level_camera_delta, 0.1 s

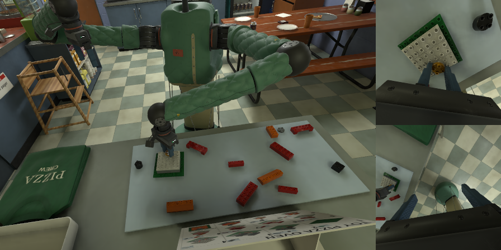R -450 331 818, 0 100 0, -73 0 68, 110. L -137 657 572, 0 100 2, -72 -1 70, 31. Base. Camera 715, -5 66 75, 100 8 0

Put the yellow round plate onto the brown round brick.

R500500500 L501502500500500500490 B500500500
